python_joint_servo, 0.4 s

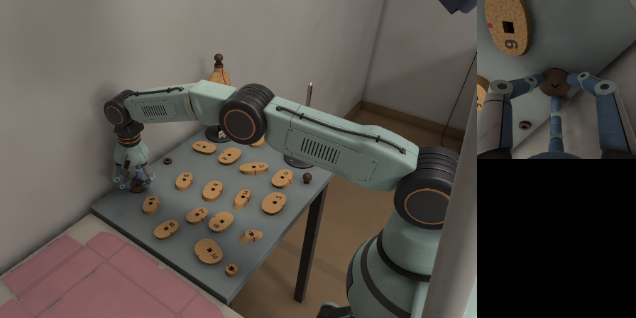R joints -3 67 33 -1 69 3, 691 42 839, 4 0 -100, 100 0 4, 41, tips 0 -30 146, 25 13 147, -25 13 147. Torso joints 261. Base. Camera 37 634 1576, 37 -70 -61, -88 -48 1
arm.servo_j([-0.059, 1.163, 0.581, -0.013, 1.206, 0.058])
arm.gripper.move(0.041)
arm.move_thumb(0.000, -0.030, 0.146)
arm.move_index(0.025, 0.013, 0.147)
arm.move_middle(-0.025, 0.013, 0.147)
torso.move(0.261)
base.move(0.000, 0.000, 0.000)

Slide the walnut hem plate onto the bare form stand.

arm.servo_j([-0.059, 1.151, 0.595, -0.012, 1.206, 0.048])
arm.gripper.move(0.025)
arm.move_thumb(0.000, -0.020, 0.142)
arm.move_index(0.007, 0.004, 0.139)
arm.move_middle(-0.007, 0.004, 0.139)
